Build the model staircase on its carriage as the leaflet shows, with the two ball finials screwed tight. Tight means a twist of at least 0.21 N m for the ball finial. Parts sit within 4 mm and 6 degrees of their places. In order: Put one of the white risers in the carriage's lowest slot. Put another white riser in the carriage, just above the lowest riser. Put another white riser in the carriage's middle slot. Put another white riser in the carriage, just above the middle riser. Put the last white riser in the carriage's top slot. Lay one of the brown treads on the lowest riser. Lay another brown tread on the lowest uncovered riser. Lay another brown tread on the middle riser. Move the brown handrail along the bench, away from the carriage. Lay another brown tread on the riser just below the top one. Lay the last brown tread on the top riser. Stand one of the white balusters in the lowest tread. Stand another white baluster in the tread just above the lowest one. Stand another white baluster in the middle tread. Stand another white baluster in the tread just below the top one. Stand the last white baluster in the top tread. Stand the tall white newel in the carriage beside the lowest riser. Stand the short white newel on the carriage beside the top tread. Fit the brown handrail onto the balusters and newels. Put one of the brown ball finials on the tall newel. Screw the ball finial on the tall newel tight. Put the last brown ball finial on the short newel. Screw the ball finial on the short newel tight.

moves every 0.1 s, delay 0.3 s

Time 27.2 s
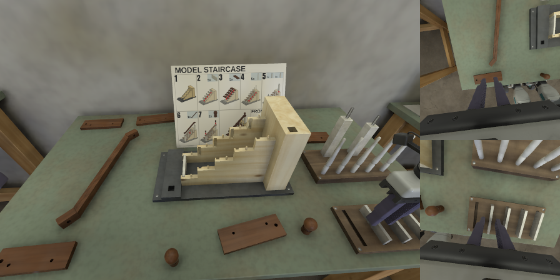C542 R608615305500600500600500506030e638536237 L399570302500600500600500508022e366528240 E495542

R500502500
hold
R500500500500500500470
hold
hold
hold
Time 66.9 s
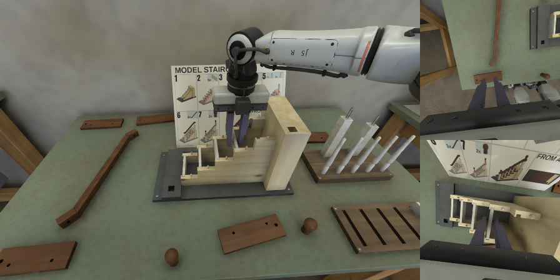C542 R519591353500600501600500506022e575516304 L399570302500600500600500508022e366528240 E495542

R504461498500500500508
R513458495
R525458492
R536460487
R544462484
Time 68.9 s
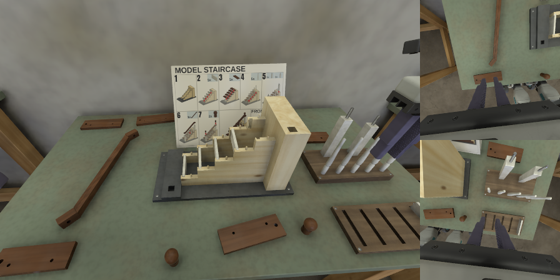C542 R602575323499600501600501505030e632521258 L399570302500600500600500508022e366528240 E495542

R550535483
R550536483
R547534483
R538528486e500509485
R528522490e500508491
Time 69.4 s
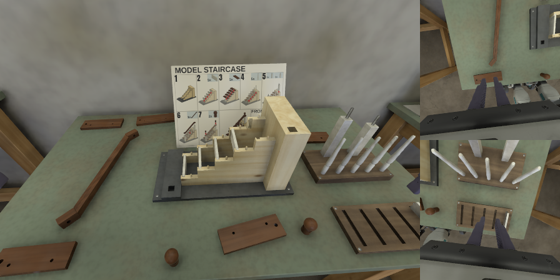C542 R629595314499600501600501505030e638534240 L399570302500600500600500508022e366528240 E495542

R516518495e500505496
R507516498
R502509500
R500503500
hold
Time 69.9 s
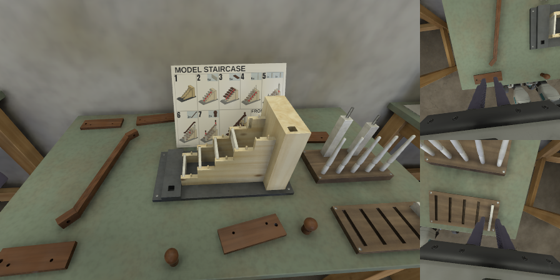C542 R645608308499600501600501505030e638538233 L399570302500600500600500508022e366528240 E495542

hold
hold
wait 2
R500506500
R500512500499500500500
R500516500
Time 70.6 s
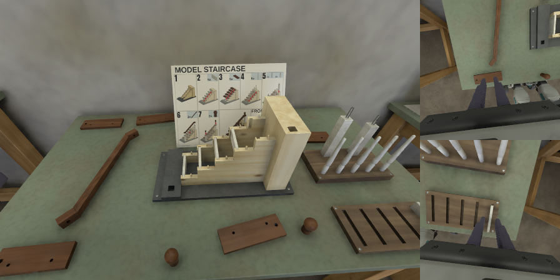C542 R645610308500600501600500505030e638538233 L399570302500600500600500508022e366528240 E495542

R500517500
R500516500
R500512500
R500507500
hold
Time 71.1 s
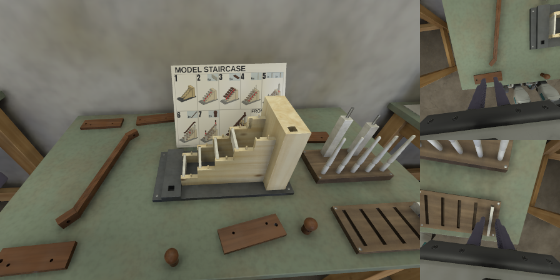C542 R645617308500600500600500505030e638537234 L399570302500600500600500508022e366528240 E495542

hold
R500500500500500500470
hold
hold
hold
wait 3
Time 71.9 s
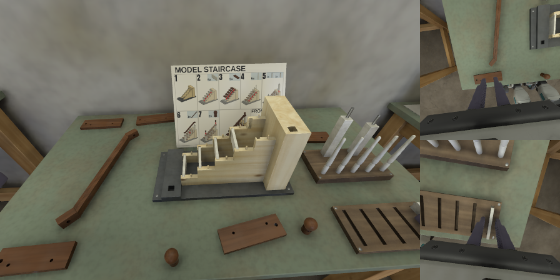C542 R645620308500600500600500505030e638537235 L399570302500600500600500508022e366528240 E495542

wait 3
R498490500
R495481502
R483474507
R470469512
R459464516
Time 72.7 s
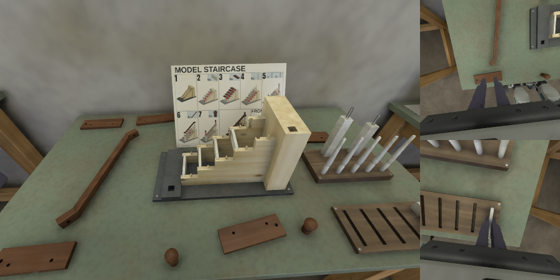C542 R645618308500600500600500505007e638537234 L399569302500600500600500508022e365528240 E495542

R453461519
R451460520
R451460520
R451460520e491478532
R450460520e488473534
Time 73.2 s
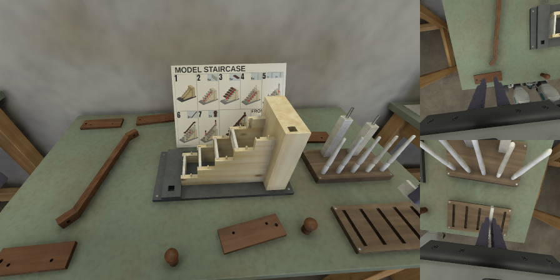C542 R628600315500600500600500505007e638534240 L399570302500600500600500508022e366528240 E495542

R450460520e484473536
R451460520e480472536
R451460520
R450460520
R449462520
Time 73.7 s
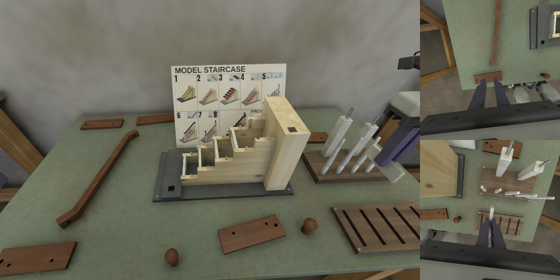C542 R600578326500600500600500505007e632522259 L399570302500600500600500508022e366528240 E495542

R448466521
R444474523e459476532
R441484524e455480531
R440496525e453488530
R440507525e452496528
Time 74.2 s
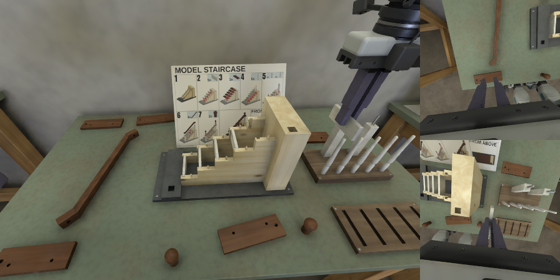C542 R572557337500600499600500505007e615507278 L399570302500600500600500508022e366528240 E495542

R446513522
R455515518
R470517513
R484519507
R494521503
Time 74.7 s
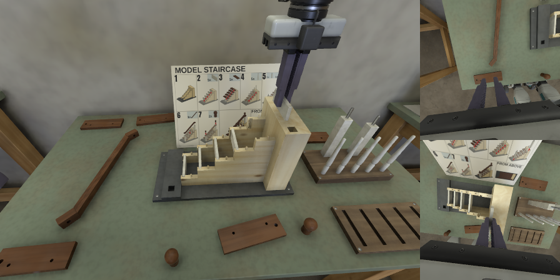C542 R540556350500600499600500505007e589501295 L399570302500600500600500508022e366528240 E495542

R498522501
R499521501
R500518501
R501510500
hold
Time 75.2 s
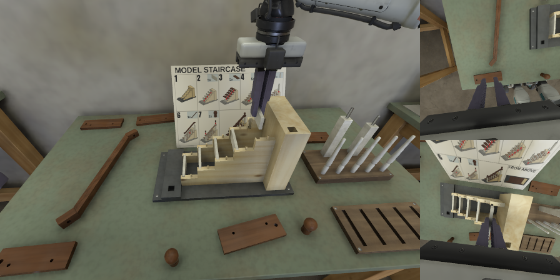C542 R531567354500600500600500505007e582506299 L399570302500600500600500508022e366528240 E495542

R500500500
hold
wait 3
R500502500
R501505500
R501505501
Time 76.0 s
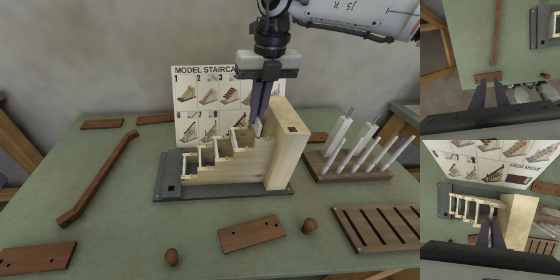C542 R531571354500600500600500505007e583508300 L399570302500600500600500508022e366528240 E495542

R501503501
R500501501
R499500500
hold
R499501499
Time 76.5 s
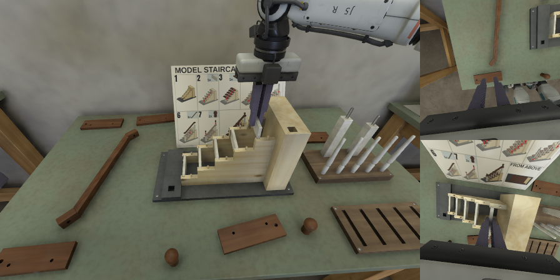C542 R531573354500600500600500505007e583509300 L399570302500600500600500508022e366528240 E495542

R500501499
R501501499
R501502500
R500503501
hold
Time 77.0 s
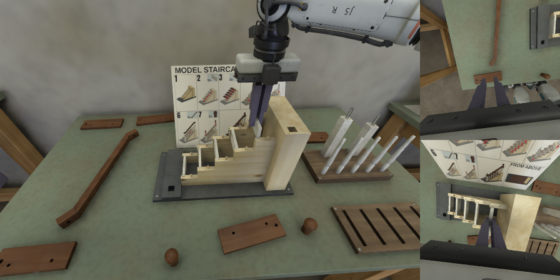C542 R531573354500600500600500505007e583509300 L399570302500600500600500508022e366528240 E495542

hold
hold
R500504500
R500509500
R500513500
R500514500
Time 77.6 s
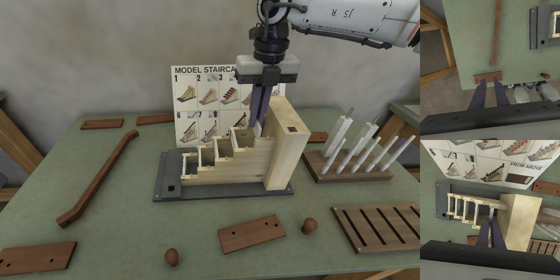C542 R531574354500600500600500505007e583509300 L399570302500600500600500508022e366528240 E495542

R500513500
R500510500
R500506500
R500503500500500500515
hold
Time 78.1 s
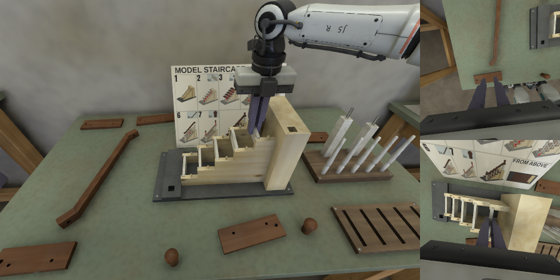C542 R531581354500600500600500505007e584512301 L399570302500600500600500508022e366528240 E495542

hold
hold
hold
hold
hold
hold
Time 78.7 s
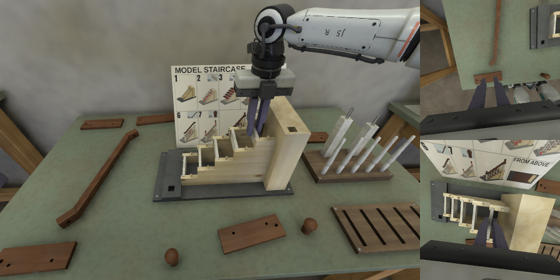C542 R531582354500600500600500505021e584513301 L399570302500600500600500508022e366528240 E495542

R500489500
R500477500
R500466500
R500460500
R499457499e492479494
R499458496500498500540
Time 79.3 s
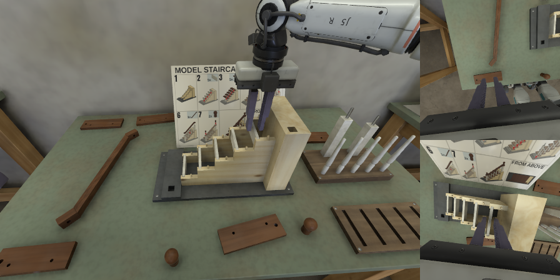C542 R531576354500600500600500505022e584511301 L399570302500600500600500508022e366528240 E495542

R497465483500491500540
R494475467500483500540
R492490452500475500540
R490504442500470500535
R493515443500468500500
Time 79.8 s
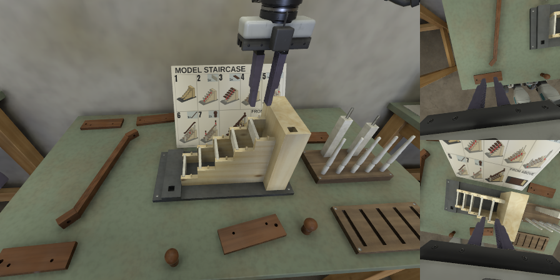C542 R530555349499600500599501515039e582501297 L399570302500600500600500508022e366528240 E495542

R497523450499467500500
R502533459499467500500
R507542468499467500500e520518497
R514551478499467500500
R519557486499468500500
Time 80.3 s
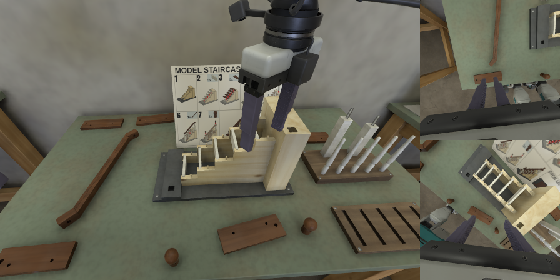C542 R527560321500600501574499567084e595501292 L399570302500600500600500508022e366528240 E495542

R521560489499468500500
R521560490499468500500
R520560490499468500500e519527492
R520557491500470500500
R516546493500475500500
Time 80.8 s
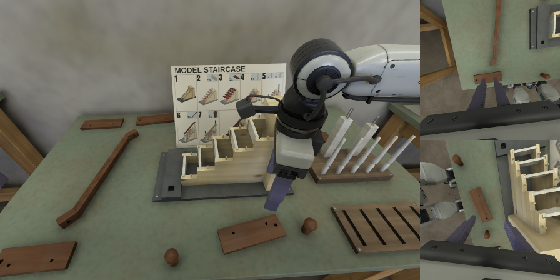C542 R536590311500600501521499598084e607516290 L399570302500600500600500508022e366528240 E495542

R512535495500482500500
R506526497500490500500
R502519499500496500500
R501510500
hold
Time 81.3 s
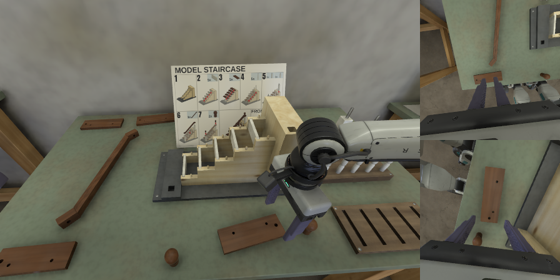C542 R545616307500600500476500597084e614529286 L399570302500600500600500508022e366528240 E495542

hold
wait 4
R500501500
R500503500
R500505500
R500506500
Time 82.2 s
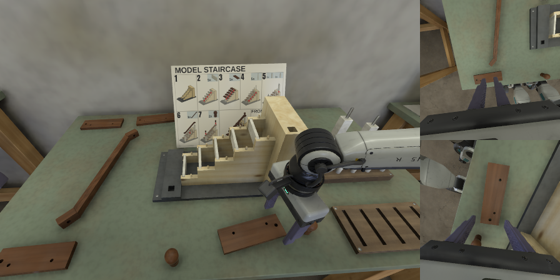C542 R545619307500600500474500597084e614531286 L399570302500600500600500508022e366528240 E495542

R500506500
R500506500
R500506500500501500500
R501505500
R501504500
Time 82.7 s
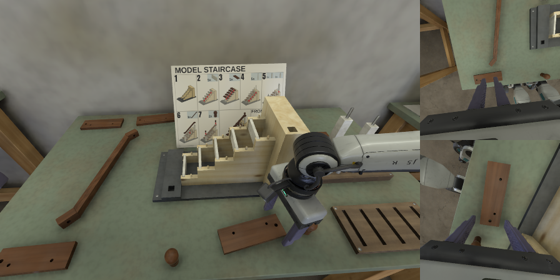C542 R545622307500600500474500597084e614532287 L399570302500600500600500508022e366528240 E495542

R500502500
hold
R500500500500500500460
R500500500500500500460
R500500500500500500460
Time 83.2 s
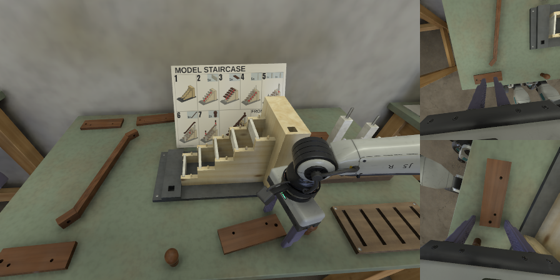C542 R545624307500600500475500597084e614534287 L399570302500600500600500508022e366528240 E495542

hold
R500500500500500500460
R500500500500500500460
R500500500500500500490
R500500500500500500490
R500500500500500500490
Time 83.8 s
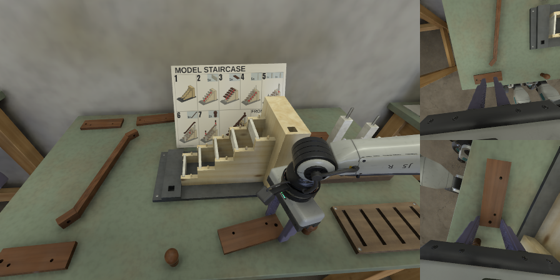C542 R545624307500600500475500597058e614534287 L399570302500600500600500508022e366528240 E495542

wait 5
R498491500500501500500
R493482500500504500500
R480475501500513500500e485486512
R466471502500522500500
R457468502500528500500
R454467502500530500500
R453466502500531500500
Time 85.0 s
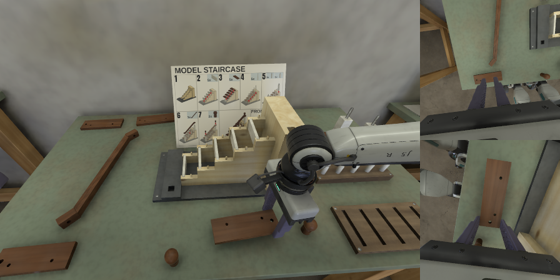C542 R539616307500600500489500599058e611530289 L399570302500600500600500508022e365528240 E495542

R453466502500531501500
R453467502500531501500e457480513
R454469504500531501500e458478509
R457478509501531501500
R462488515501531501500
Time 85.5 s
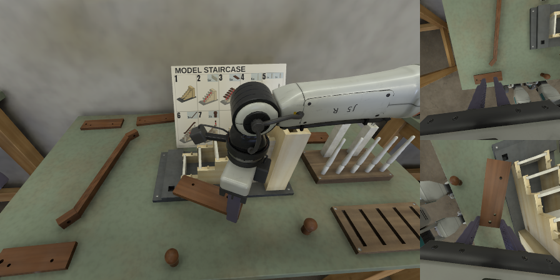C542 R513598308500600500545500589058e590522301 L399570302500600500600500508022e366528240 E495542

R467501523500531501500
R471512530500530501500
R475524535501530501500
R480530537501529500500
R485528532501523500500
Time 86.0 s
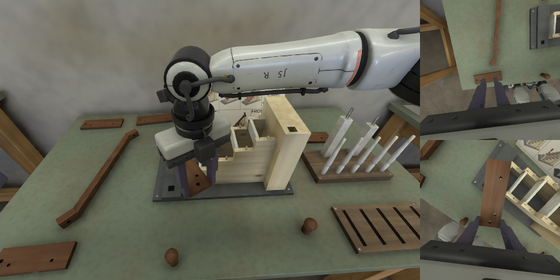C542 R492591316500600499587500549058e568515305 L399570302500600500600500508022e366528240 E495542

R489524525502517501500
R494520515502510501500
R499516506501504500500
R500509502
hold
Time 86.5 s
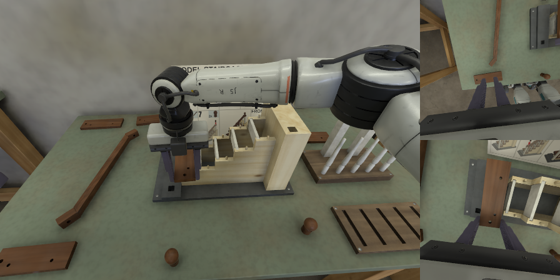C542 R483604332500600500600500507058e553524307 L399570302500600500600500508022e366528240 E495542

hold
R501500500
hold
hold
hold
R502502500
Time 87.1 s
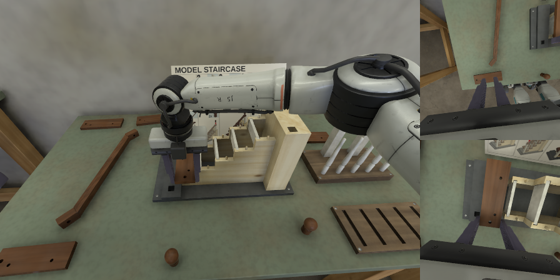C542 R483608333500600500600500506058e552526307 L399570302500600500600500508022e366528240 E495542

R505504500500501500500
R504504501
R501503501
R500502501
R501502501
R500501500
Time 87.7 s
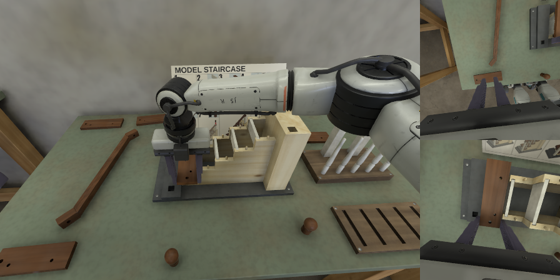C542 R484609333500600500600500505058e553527307 L399570302500600500600500508022e366528240 E495542

hold
R499500499
hold
R500501499
R501501500
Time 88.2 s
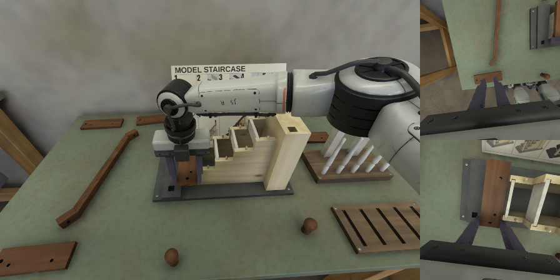C542 R484610333500600500600500505058e553527307 L399570302500600500600500508022e366528240 E495542

R501502500
hold
R500501500
hold
hold
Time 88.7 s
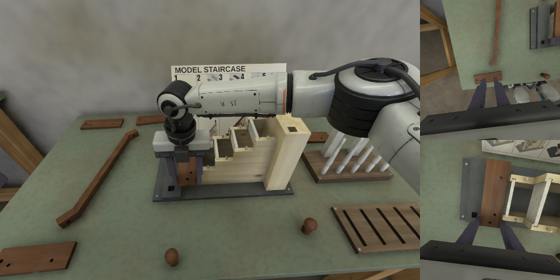C542 R484611333500600500600500505058e553528307 L399570302500600500600500508022e366528240 E495542

hold
R500503500
R500505500
R500504500
R500503501500500500510
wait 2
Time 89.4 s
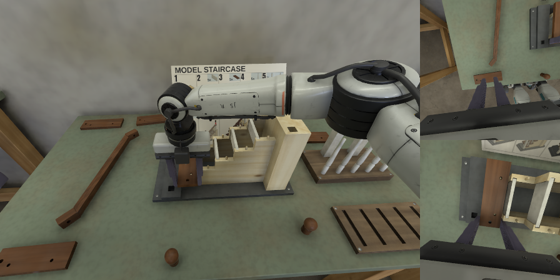C542 R484612333500600500600500505058e553528307 L399570302500600500600500508022e366528240 E495542

hold
hold
hold
R500490499
R500481499
